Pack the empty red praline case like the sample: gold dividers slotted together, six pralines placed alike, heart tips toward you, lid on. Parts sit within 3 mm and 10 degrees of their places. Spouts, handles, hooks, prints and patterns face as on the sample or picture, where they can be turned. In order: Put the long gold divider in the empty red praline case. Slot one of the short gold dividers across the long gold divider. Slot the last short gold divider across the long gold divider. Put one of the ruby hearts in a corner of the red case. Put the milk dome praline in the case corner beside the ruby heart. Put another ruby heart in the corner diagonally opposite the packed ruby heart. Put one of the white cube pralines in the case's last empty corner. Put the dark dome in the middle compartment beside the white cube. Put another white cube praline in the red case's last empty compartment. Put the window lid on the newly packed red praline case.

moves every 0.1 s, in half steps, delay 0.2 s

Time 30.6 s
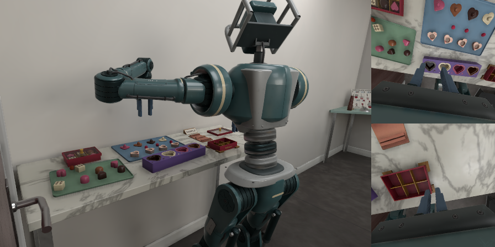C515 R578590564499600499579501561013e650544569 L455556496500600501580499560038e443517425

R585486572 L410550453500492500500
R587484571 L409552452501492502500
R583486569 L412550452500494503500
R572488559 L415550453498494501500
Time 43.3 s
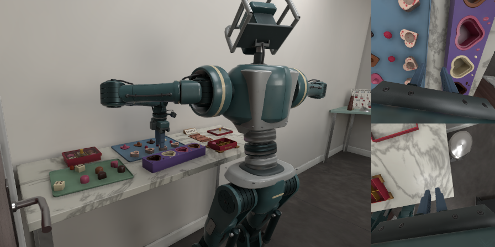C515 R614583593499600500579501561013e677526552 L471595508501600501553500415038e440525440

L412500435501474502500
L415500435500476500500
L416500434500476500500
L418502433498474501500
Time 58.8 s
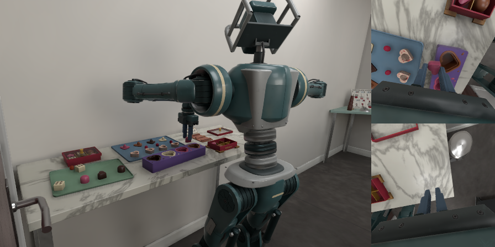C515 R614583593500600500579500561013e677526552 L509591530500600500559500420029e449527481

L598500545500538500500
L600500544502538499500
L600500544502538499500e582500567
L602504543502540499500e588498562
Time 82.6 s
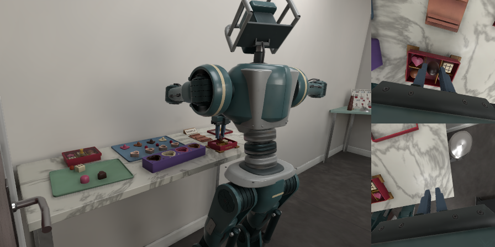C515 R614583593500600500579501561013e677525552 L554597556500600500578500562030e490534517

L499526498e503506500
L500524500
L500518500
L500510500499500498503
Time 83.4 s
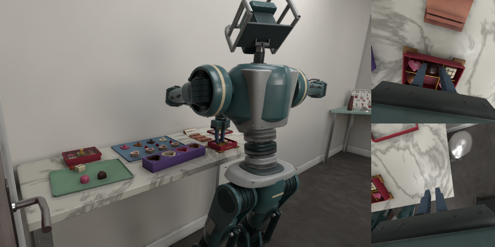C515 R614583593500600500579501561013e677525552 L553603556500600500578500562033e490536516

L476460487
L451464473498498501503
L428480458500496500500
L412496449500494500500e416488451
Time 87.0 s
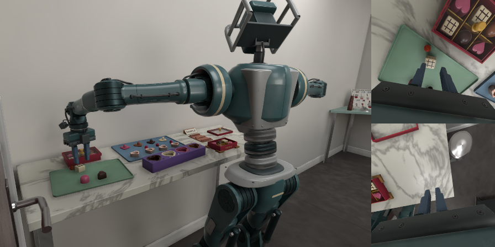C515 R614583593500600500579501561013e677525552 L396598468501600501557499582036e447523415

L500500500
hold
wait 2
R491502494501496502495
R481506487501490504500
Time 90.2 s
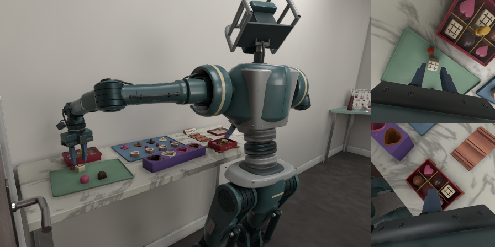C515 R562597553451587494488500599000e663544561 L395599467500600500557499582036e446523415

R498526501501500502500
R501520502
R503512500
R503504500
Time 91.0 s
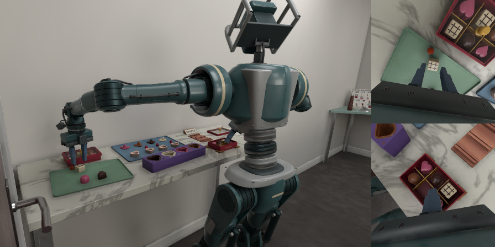C515 R562604554450587495488499599000e664546560 L395599467500600500557499582036e446523415

R500498500
R497492500
R497484500
R497476500
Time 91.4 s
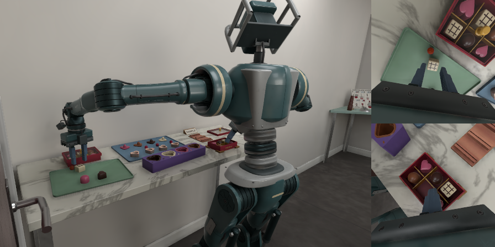C515 R563604554450587495488499599000e664545559 L395599467500600500557499582036e446523415

R500468500
R502472499
R500482500
R500492500
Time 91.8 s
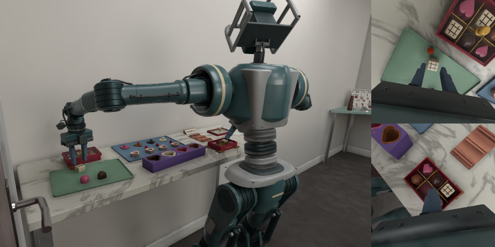C515 R562598554450587495488499599000e664544560 L395599467500600500557499582036e446523415

hold
R500500500
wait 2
R498500501500496500500
R496500505499488498500
R493498507500480497500
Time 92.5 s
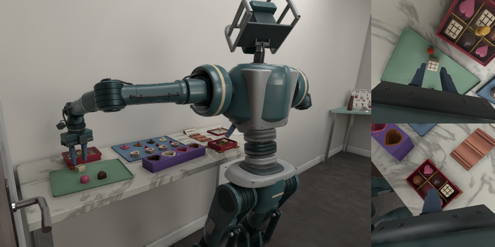C515 R562596554450587495488499599000e664543560 L395599467500600500557499582036e446523415

R488498511500472497500
R488498511500466500500
R489500513500464500500
R489502513500466500500
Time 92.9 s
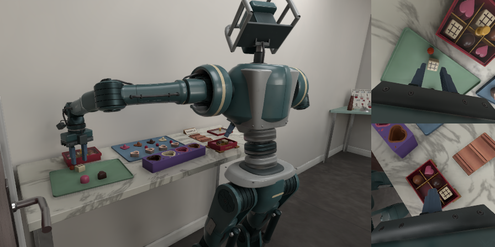C515 R561596555453587488474500597000e662544562 L395599467500600500557499582036e446523415

R486504512500466500500
R490506510498470501500
R491506509500476503500
R495504506500484503500
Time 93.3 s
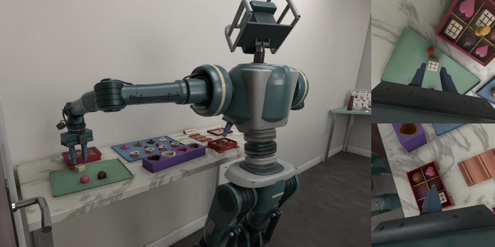C515 R558596558458587476450500587000e656545565 L395599467500600500557499582036e446523415

R495502503500490500500
hold
R500502500
hold
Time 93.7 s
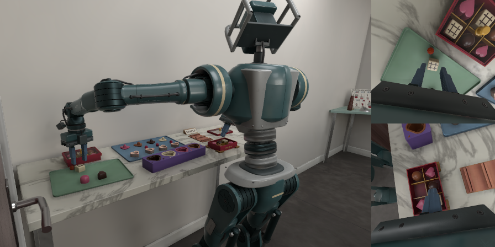C515 R557597559460587469439500579000e653546567 L395599467500600500557499582036e446523415

hold
R500512500
R500522500
R500528500
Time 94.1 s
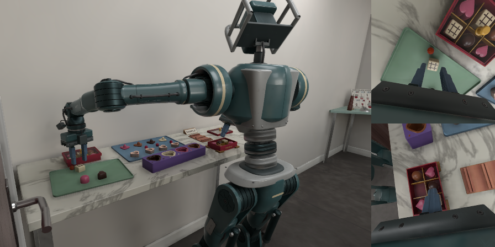C515 R557598559461587470439500579000e653546567 L395599467500600500557499582036e446523415

R500526500
R500518500501500502500
R502508503
hold
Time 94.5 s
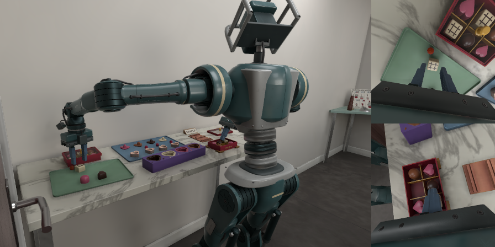C515 R557603559461587469439500579000e652548566 L395599467500600500557499582036e446523415

R502500503
hold
R501498502
R500492500
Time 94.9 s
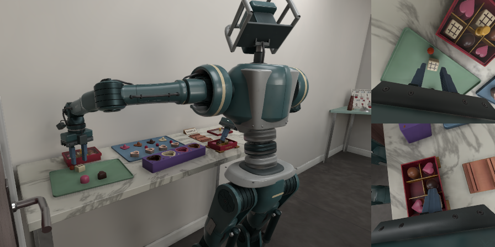C515 R557604559460587470439499579000e653549566 L395599467500600500557499582036e446523415

R499486498
R499476498
R499468498
R499472498
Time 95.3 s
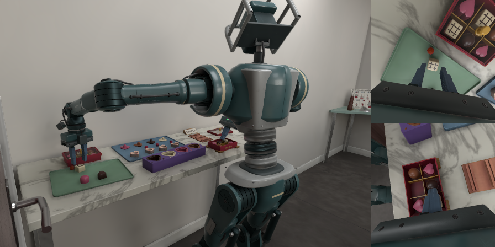C515 R557602559460587470439499579000e653548566 L395599467500600500557499582036e446523415

R500482500
R500490500
hold
R500500500
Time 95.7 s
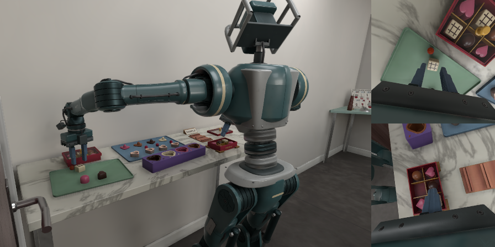C515 R557596559460587470439499579000e653546567 L395599467500600500557499582036e446523415

hold
R501498502 L500502500
R502488503499502498500 L500512500
R504474509499506496500e502482506 L502520499502500499500
R513470525497514490500 L502522499
R523472540494522485524 L500520500501500502497
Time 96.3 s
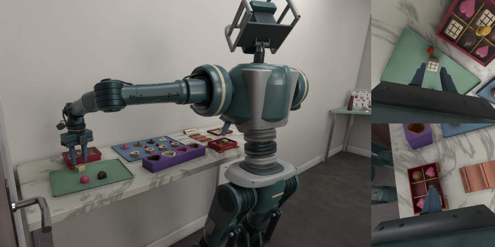C515 R557595560460587470439500579000e653546567 L395600467500600500557499582036e446523416

R526482548494528482500 L500512500501500502496
R527490552494532482500 L500500500500500500500
R527494552494532482500 L500480500500500500497
R528496554497532482500 L503462505
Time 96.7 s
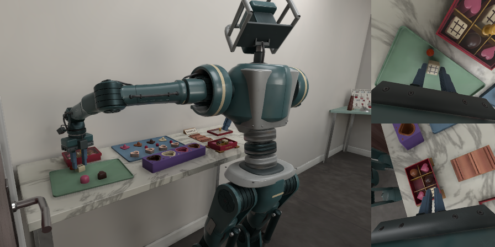C515 R561589567465590473452508587012e654541568 L395604467500600502557499582032e446524416

R528496554497532482500 L524454517
R530496552497534482500 L549454534500502500500
R527496552498534484500 L569460549500504500500
R527496552500532483500 L583470559499506498500
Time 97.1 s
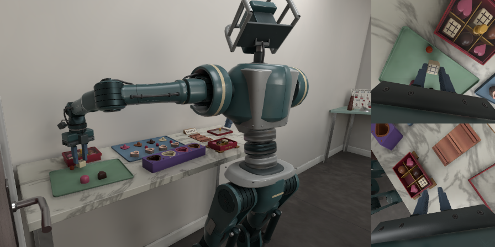C515 R568588578471593477476516596024e655539568 L397597468500600502557499582029e447522414

R528496554500532483500 L590482561499504498497
R528494554500534486500 L592492560500504500509
R529494551500534486500 L593498559502506499500
R529494551501534484500 L596498559502506499500
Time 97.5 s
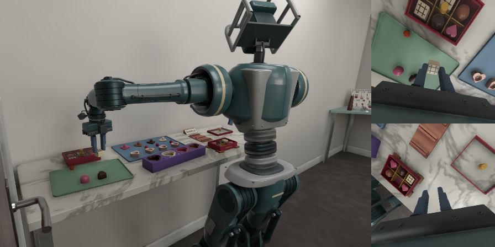C515 R574587590478596483503518598024e655537569 L414590480500600501560500580028e448522413

R527496552502534486500 L595500558500504497500
R528496554502534486500 L595500558499506498500
R528494554502534486500 L595500555500506500500e482504547
R527494552504534488500 L595500555502504499500
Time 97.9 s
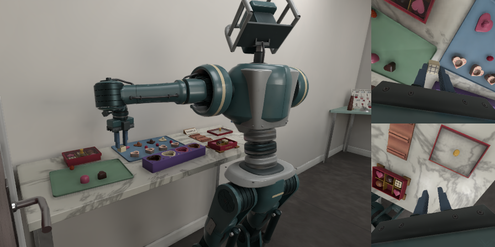C515 R580586601484598488530517594024e654535570 L435590492500600501563499578028e445523418

R527496552505534489500 L595500555502504499500
R528494554506534488500 L599502553499506498500
R527494552506534488500 L596500552500506500500
R526494550505534489500 L598500551
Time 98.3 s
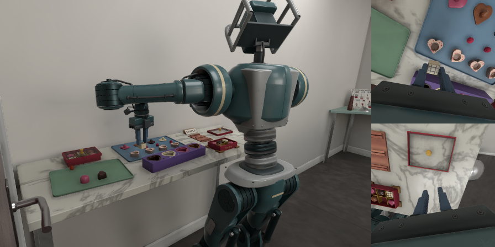C515 R586585612491599493555511583024e652534571 L456590504500600501566499575028e442525430

R523496543504530492500 L598500548502504499500e500508593
R520496535505524494500 L600500547499506498500
R513496525504516495500 L601498549499506498500
R508498514502508496500 L600500547502504499500
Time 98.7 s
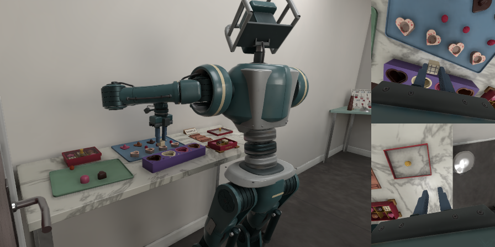C515 R592584622497600498574504567024e649533573 L477590514500600501569500573028e441528448

R505500507502504499500 L600500544502504499500
R501500502 L602500543500506500500
L600500544500506500500e547508601
L602500543500506500500e555506598
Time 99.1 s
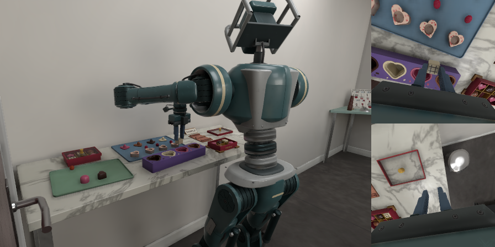C515 R594583626500600500579500561024e647533573 L499590524500600500571500570028e445531471

L602500540e563508592
L604500539500504497500e570510585
L601502539500506497500
L603506537500506500500
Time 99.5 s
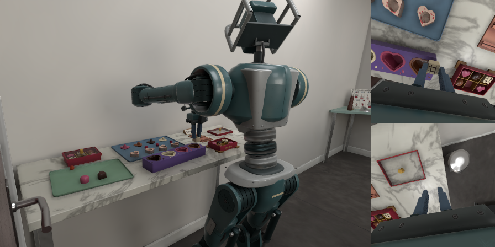C515 R594583626500600500579500561024e647533573 L521590533499600500574501567028e458533493

L601510536500506500500
L598514534
L585516530502504499500
L568516523502504499500e564504531
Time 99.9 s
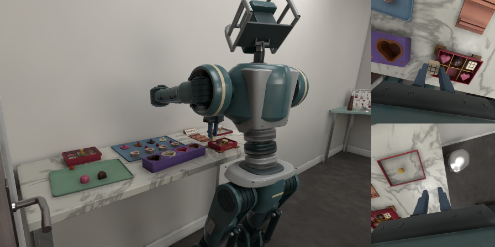C515 R594583626500600500579500561024e647533573 L544591541500600499577501564028e476536509

L546512516
L529508509
L512504504
hold
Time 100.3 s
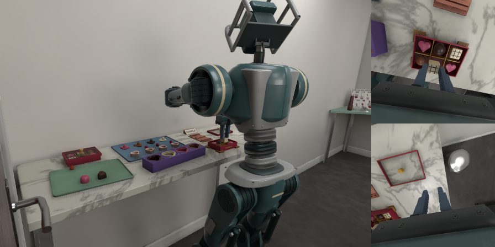C515 R594583626500600500579500561024e647533573 L559594546500600499578501563028e490537516

hold
L500500500500502500500
hold
R494504499 L500508500
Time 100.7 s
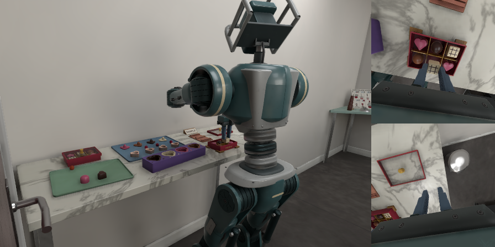C515 R594583626500600500579500561024e647533573 L561595547500600500578500562028e491538517

R482510498 L500522500501500502500
R461522493 L500532500
R438534492 L500532500
R423544491 L497528500
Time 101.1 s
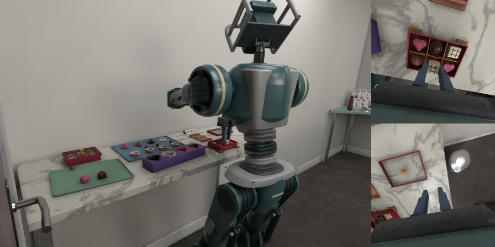C515 R591585626500600500579500561024e646533574 L561598547499600500579500562028e492539516

R414546490 L498518501
R421542490 L500508500500500500503
R433538491
R451528493 L500490500
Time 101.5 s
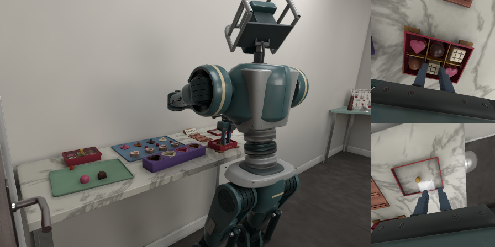C515 R575594624500600500579500561024e635538577 L560603547499600500579500562029e492542516

R468518496 L500472500
R484508499 L490450497
R494502499 L475434493
L448440485
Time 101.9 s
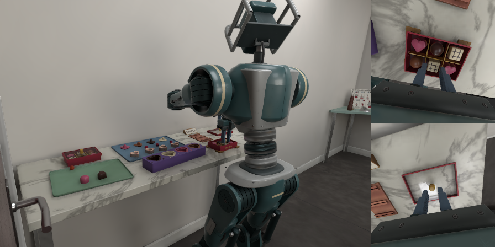C515 R565599623500600500579500561024e625541578 L560599547499600500579500562031e492541516

L419460476e424472468
L402478469e410478453
L396486468
L398490467
